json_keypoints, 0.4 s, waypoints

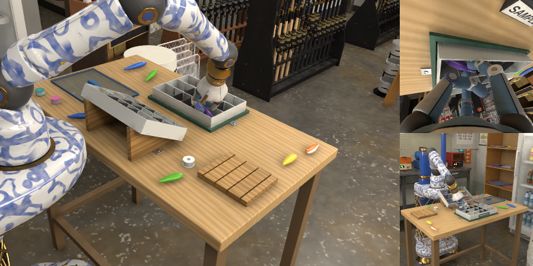R 612 -89 43, 22 37 -90, 18 89 41, 21, tips 0 29 102, 10 4 146, -14 8 147. Base. Camera -226 -800 647, 64 56 -53, 68 -73 6
{"arm": {"points": [586.0, -133.1, 151.7, 608.3, -107.2, 34.9, 615.7, -70.4, 51.7], "thumb": [0.0, 28.5, 101.6], "index": [10.1, 4.5, 145.7], "middle": [-13.9, 8.1, 147.3]}, "base": [0.0, 0.0, 0.000]}

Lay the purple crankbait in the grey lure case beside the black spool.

{"arm": {"points": [585.9, -133.1, 151.8, 607.9, -108.9, 34.2, 616.0, -68.7, 52.6], "thumb": [0.0, 27.0, 99.5], "index": [13.1, 5.5, 145.7], "middle": [-16.9, 10.1, 147.3]}, "base": [-0.1, 0.0, 0.000]}
